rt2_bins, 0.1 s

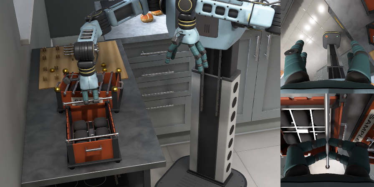R 580 -192 124, -1 1 -100, -71 -70 0, 1, tips 19 -8 107, 19 9 108, -19 9 108, -19 -8 108. L 398 109 296, 0 0 -100, 0 -100 0, 112, tips 19 66 131, 19 -66 131, -19 -66 131, -19 66 131. Base. Camera 1554 735 960, -70 -50 -51, -56 82 -4

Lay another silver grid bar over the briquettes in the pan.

0 131 131 124 128 129 128 255 128 128 128 128 128 128 128 128 128 128 128 128 128 129 128 128 128 128 0 128 128 128 128 128 128 128 128 128 128 128 128 128 128 128
